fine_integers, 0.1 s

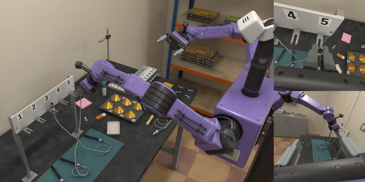R 477 -69 472, 9 99 -7, 93 -6 36, 94. L 702 293 329, 65 6 -76, 9 -100 0, 14. Camera -65 989 1076, 44 -68 -59, -82 -57 4
47710,-6853,47192,-11332,-15061,-14931,9400,70211,29258,32908,-29110,-1365,-10832,1418

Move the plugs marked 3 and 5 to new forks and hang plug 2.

47720,-6813,47184,-11332,-15063,-14932,9400,71164,29433,32890,-29112,-1365,-10831,0
